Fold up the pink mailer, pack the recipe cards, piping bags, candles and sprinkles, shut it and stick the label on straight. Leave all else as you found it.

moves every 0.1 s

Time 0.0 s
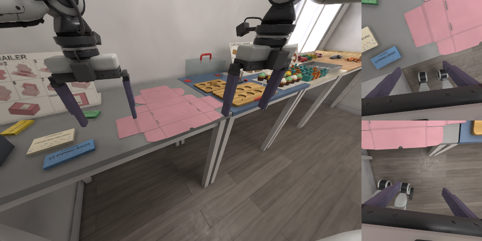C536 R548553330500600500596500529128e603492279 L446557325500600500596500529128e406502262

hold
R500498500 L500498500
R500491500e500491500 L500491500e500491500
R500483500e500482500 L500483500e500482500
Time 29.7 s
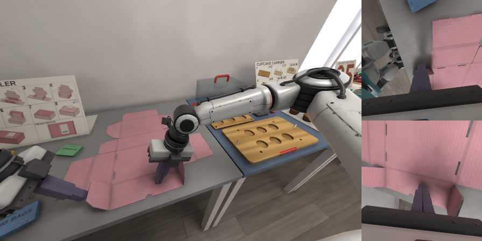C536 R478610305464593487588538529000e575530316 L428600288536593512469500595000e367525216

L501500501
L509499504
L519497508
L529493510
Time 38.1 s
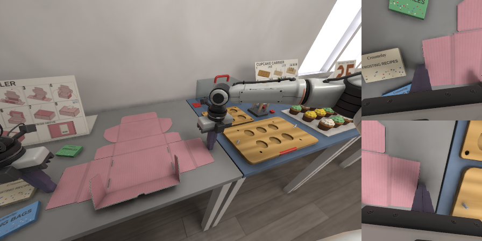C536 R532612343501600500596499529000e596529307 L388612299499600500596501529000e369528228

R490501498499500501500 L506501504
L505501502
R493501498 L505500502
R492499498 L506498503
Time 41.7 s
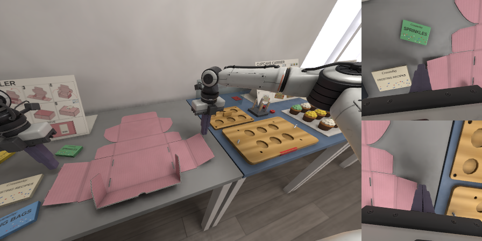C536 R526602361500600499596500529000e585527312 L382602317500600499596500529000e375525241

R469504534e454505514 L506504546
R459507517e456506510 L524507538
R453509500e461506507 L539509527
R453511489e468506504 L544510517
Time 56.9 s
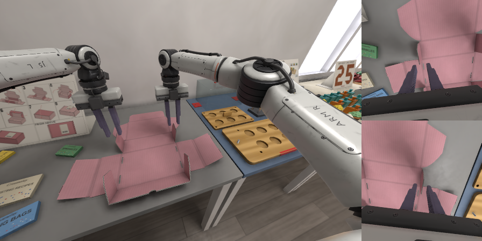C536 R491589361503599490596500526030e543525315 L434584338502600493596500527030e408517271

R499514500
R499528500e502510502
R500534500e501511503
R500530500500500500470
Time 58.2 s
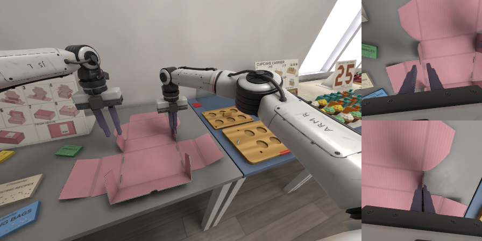C536 R490604361503599490596500526002e543531316 L434584338502600493596500527030e408517271

hold
R500500499504500501500
R500499498508500502500
R501498496512500504500
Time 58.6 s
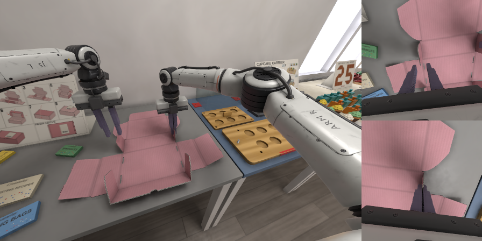C536 R490603360502600496596499526002e548529317 L434584338502600493596500527030e408517271

R502497495516500505500
R502497494519500506500
R503497492521500506500
R503498491522500506500e529482492
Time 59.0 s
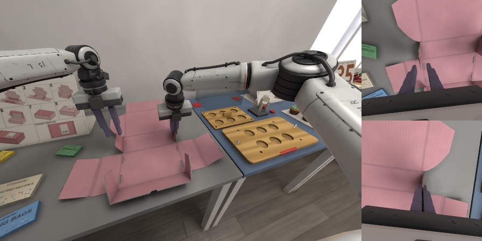C536 R491601358494597525597499526002e564521315 L434584338502600493596500527030e408517271

R503498490522499506500e523484492 L500503501
R503500490522499506500e517490494 L500515501
R503500491521499506500e510496497 L500528501
R502501492516499504500e504499499 L500534500
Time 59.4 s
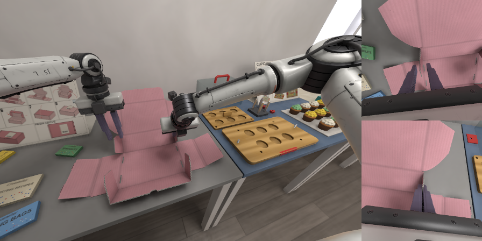C536 R492599353485581556596500526002e572516313 L434591338502600493596500527030e408519272

R502502494511500503500 L500531500500500500470
L500519500
R501502499501500500500
hold
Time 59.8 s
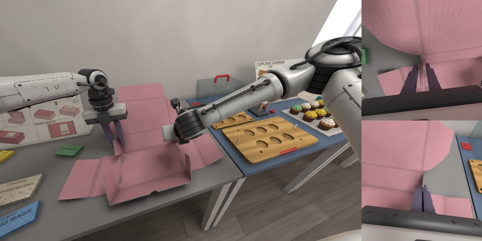C536 R493599352482575564596500527002e572516312 L434599338502600493596500527014e407523273

L500500500
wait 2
R501503500
R501503500500500499528 L500501500
hold
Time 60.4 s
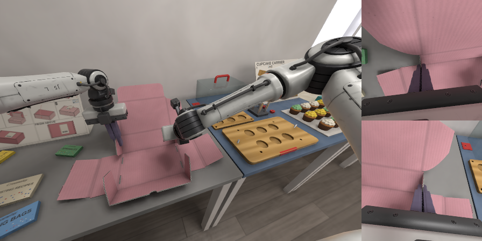C536 R492599352482575564596500527002e572516313 L434599338502600493596500526002e407523273

hold
L500501501
R500499501
hold
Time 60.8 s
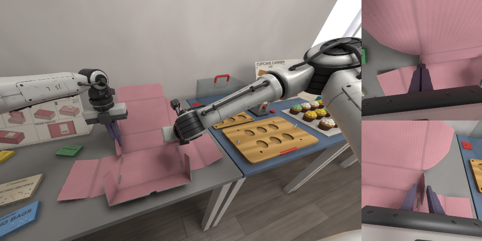C536 R493600352482575564596500527030e572517313 L434599338502600492596500527002e407524273

hold
hold
R501498499 L500501500502500501500
R502486493 L501501498507500502500
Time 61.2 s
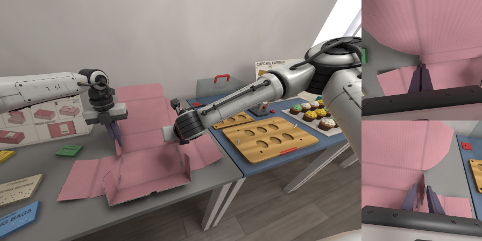C536 R493599351482575564596500527030e572516312 L434599338502600494596500527002e407523273

R504473485 L501501496512500504500
R505468482 L501501494517500505500
R505470482500498499540e510480489 L501502492521500506500e476477473
R505480479500486493540e516482487 L502504490524500507500e480476473
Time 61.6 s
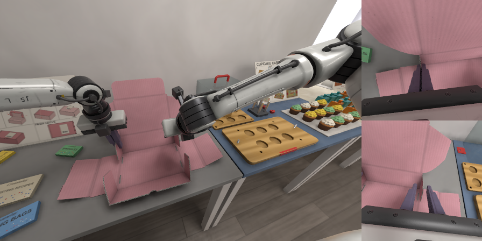C536 R495587344482575564596499528030e577509309 L435599336495598518596500527002e397515263

R506489474499473486540 L502506488524500507500e486482478
R506494472499468484540 L503508488523500507500e493488486
R506494472499467484540 L503511488520500507500e494501495
R507495471499466483540 L503513489516501505500e492517502
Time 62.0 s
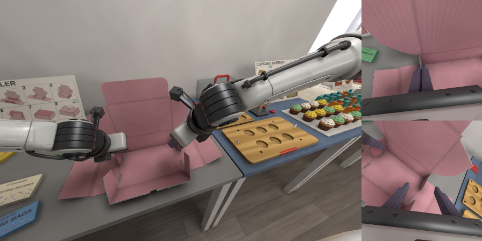C536 R498582330471581551566478572089e587504302 L436600331484579559596500527002e392510256

R507495471500466483540 L502514492511501504500
R507494471500466483529 L501513494504500501500
R508495472499466483500 L501514495
R509495472499466483500 L501514495500500500500
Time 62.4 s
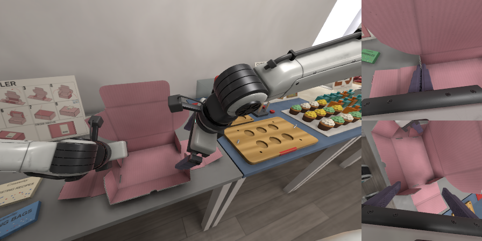C536 R501580317471589535514468594128e594503298 L436601330482574565596500527003e390513257

R509494474499469484500
R505496484499481490500
R501499495500493496500
R500501501500499499500
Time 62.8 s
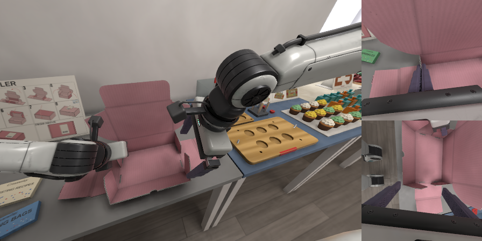C536 R503578311474593528487468594128e594502297 L436601330482574565596500527002e390514257

hold
hold
hold
R499500501
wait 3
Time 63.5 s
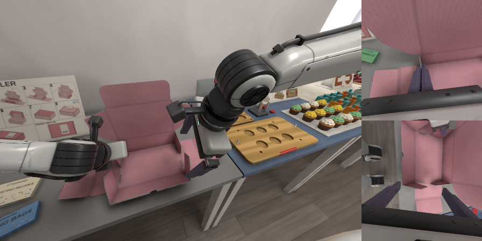C536 R503578311475593528488468594128e594502297 L436601330482574565596500527002e390514257

R501520497e498503503
R502540494500499500500e495509509
R501545498e493514514
R500540503e491515514
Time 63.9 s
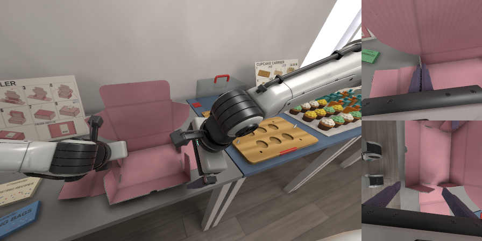C536 R504594310474593528487468594128e592506300 L436601330482574565596500527002e390513257

R498531508e492513512
R497519511
R496502514
R495488514499500500500
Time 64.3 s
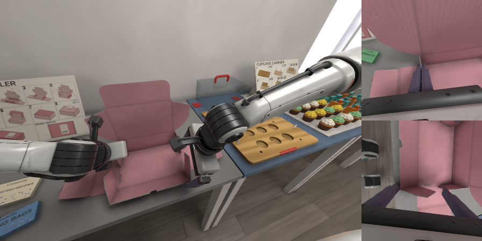C536 R502599315474593527487469594128e589510304 L436601330482574565596500527002e390513257

R495483515498499500500
R495484516497499500500
R495487518496500499500
R493490519496499499500
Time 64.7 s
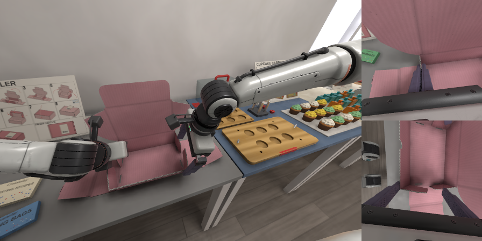C536 R500593321475594523486473595128e590509303 L436601330482574565596500527002e390513257

R493493519495499499500
R493496519494499499500e491501505
R495502515492498499500
R497508511491498498492
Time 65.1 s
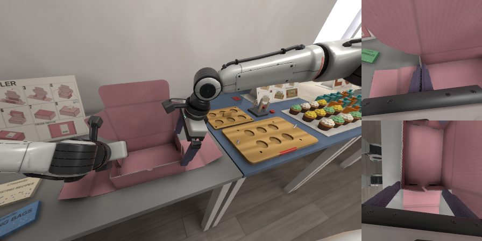C536 R498593329477597511482485597128e586510306 L436601330482574565596499527002e390514257

R499511506494499499500
R500511502
R500509501
R500508502
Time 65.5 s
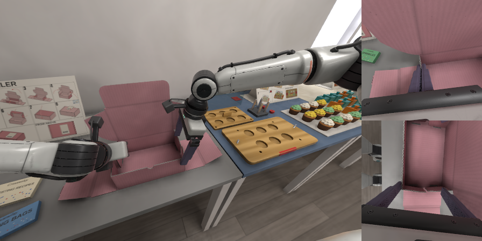C536 R498595329477597508481487597121e585513308 L436601330482574565596500528003e390514257

R500508503499501499500
hold
hold
L499502502500500500500
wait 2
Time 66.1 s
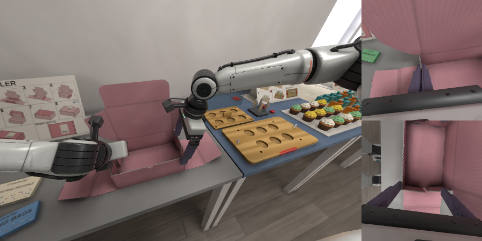C536 R498594330477597508481487597121e585513308 L436601330481574565596500528002e391514257

hold
L500501501500500500500
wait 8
L500501501500500500528
hold
hold
hold
hold
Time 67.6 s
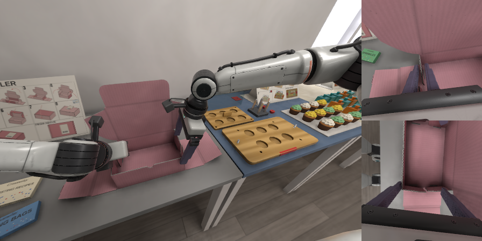C536 R497595330477597509481487597121e585513308 L436601330481574565596500528030e391514257

hold
L501494495499501500500
L506479481
L503471473494501498470e489483476
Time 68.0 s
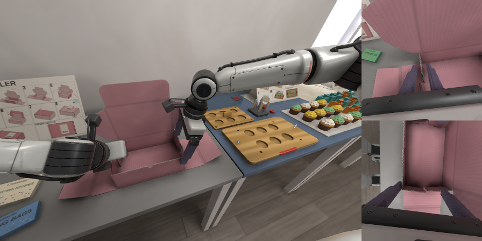C536 R498595330477597509481487597120e585513307 L437596326482574565596500527030e390511255

L491478476481500493500e476499469
L481487482471500488500e473513473
L479490484467501485500e483513485
L478490484468501485500
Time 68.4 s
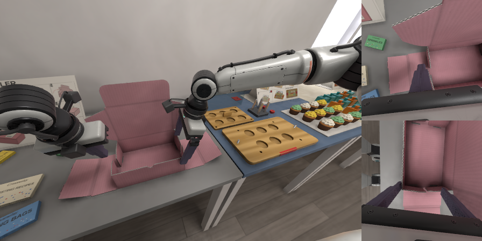C536 R498595330477597509481487597121e585513308 L431589317495594533596496527000e381513244

L475493484473501487500
L468500483480501488500
L458510484491501491500
L451519485499500493500
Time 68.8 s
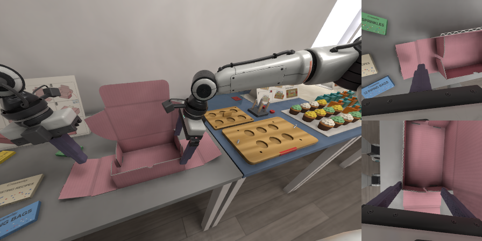C536 R497595330476597509481487597121e585513307 L416588310513599504595486528000e375519239

L448523485502500494500e480520464
L454528487502500495500
L467539490
L481544495499500501500
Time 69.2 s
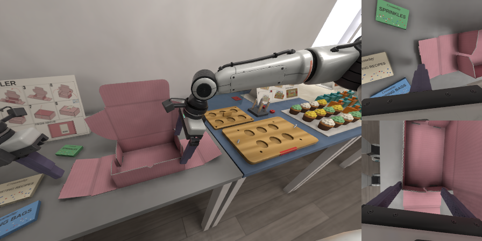C536 R498594330476597509481487597121e585513308 L397601304521598506594478527000e368528227

L497533500
L505518503
L504507502
hold
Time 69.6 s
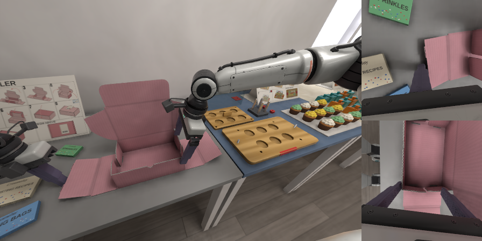C536 R497594330476597509481487597121e585513307 L397611304520598505594480528000e368532228

hold
hold
hold
L505499504501499496500
L510496507502499493500
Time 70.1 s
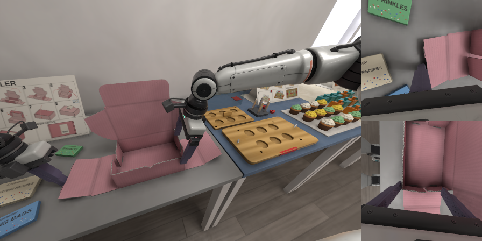C536 R497594330476597509481487597121e585513308 L398610304522597506593477528000e368532228

L511488507502500493500
L512480506502500494500
L515475506504500491500e499495494
L517473506505500487500
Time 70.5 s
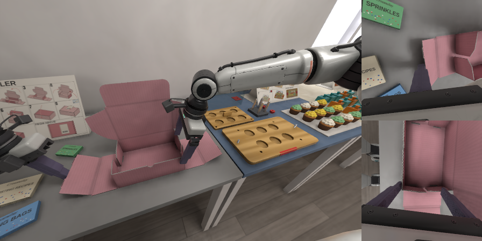C536 R497595330477597509482486597120e585513307 L403602306533594510590466527000e368531226

L521469507504500485500
L526466509504500486500
L529468510503500488500
L530472510503500490513
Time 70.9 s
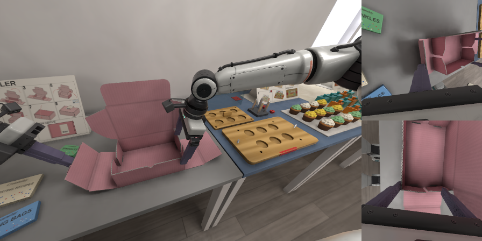C536 R498595330477597509482487597122e585513308 L414588310551585515581447524000e367531225

L529479510
L529485510501500498528e505490512
L530491510
L531496510500500500540
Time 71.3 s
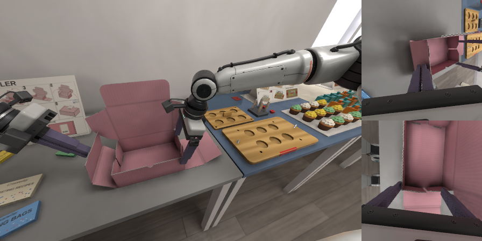C536 R497595330477597509482486597121e585513308 L427581314555582517579443523015e369528230

L532501511
L531507511500500499524
L519521507
L508531503500500500500e501507506
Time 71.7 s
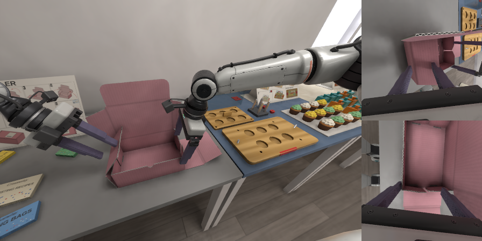C536 R497595330476597509482486597120e585513307 L439584317555582517578442523061e372528237

L507531502
L511524503499500501500
L512517504498500505500
L512512504497500510496
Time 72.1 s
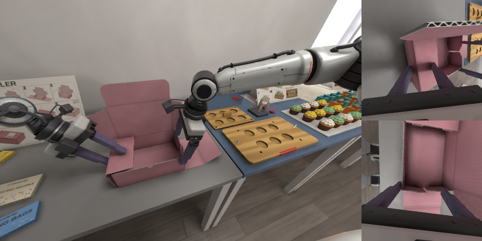C536 R498595330476597510482486597121e585513308 L443594318554582516579443524061e374529241

L508510503495500515500
L504512502494500518490
L500514501494500520500e526478527
L500514501494500519493e529480527
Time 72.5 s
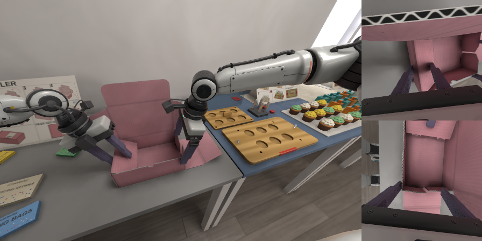C536 R498595330477597510482486597120e585513308 L445599319530595509591469527051e383521252

R501505498 L499516500494500518495e530484526
R501504499 L499515500495500517497e529490525
R501502499 L498512500496500514500e524493519
R501501499 L496508500497500510460
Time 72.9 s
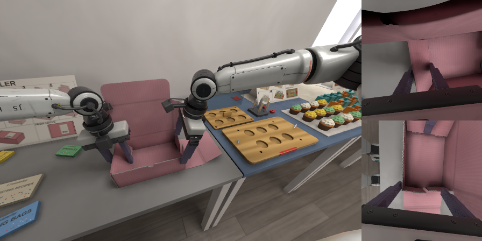C536 R497594330477597509482487597121e584512307 L444605318505600501596495529046e395516262

L495504500499500505460
L493502498500500502460
L494500498500500500490
L493500498500500500495
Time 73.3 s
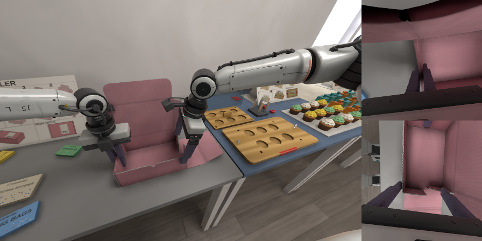C536 R498594330477597508482488598120e584513307 L442605318500600500596500528010e396515263

L493499498500500500495
L495499499
L498499500500500500495
L499498500
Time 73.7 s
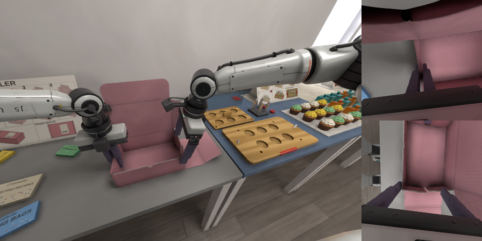C536 R498594330477597508482488598120e584513307 L440605317500600500596500528009e395515262

hold
hold
hold
hold
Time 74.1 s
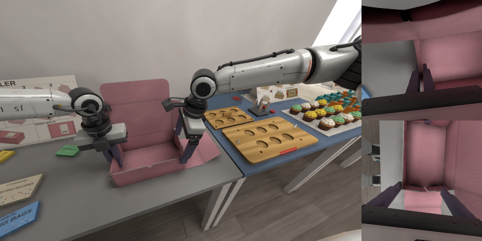C536 R498594330477597508482488598120e584513307 L440605317499600500596501528009e395515262

hold
R500499501499500500508 L501501501
R499494502
R499480501 L500501500
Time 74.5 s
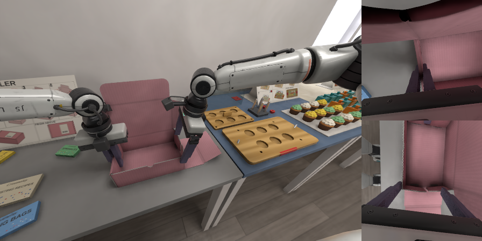C536 R498593330477597507482488598120e584512307 L440605317500600500596500528009e395515262

R497469496500501501460
R487477485499511509460
R476490476499521518460e516495490
R472496473499525522460e515494490 L501500500
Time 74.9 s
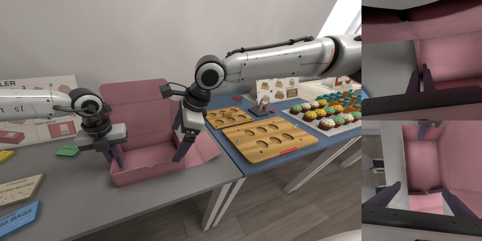C536 R492584325466593512500488599128e588509304 L440605317500600500596500528009e395515261

R471496472498525523500e510494492
R473496474497523522460e503498497
R476496475497521520460e498510506
R475497477497521519460e489524517
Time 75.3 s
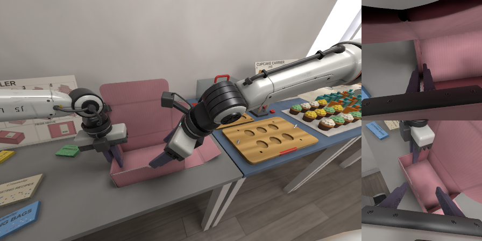C536 R480582313444579526538496593088e590509303 L440605317500600500596500528009e395515262

R470498481498522519460e473535527
R463498485498523521500e452536529
R453498488498525523460
R444500492498523522460
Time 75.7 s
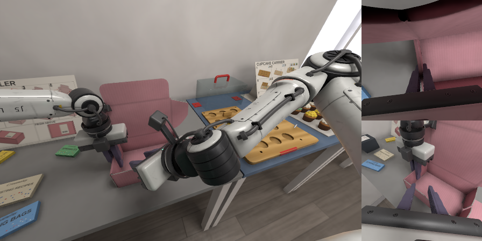C536 R464582306436561546566514574031e568523315 L440605317500600500596500528009e395515262

R442507498499516516469e421532507
R450513503500510509500e441523499
R472514504500504504500e471515498 L500501500
R492512503e494509500 L500502500
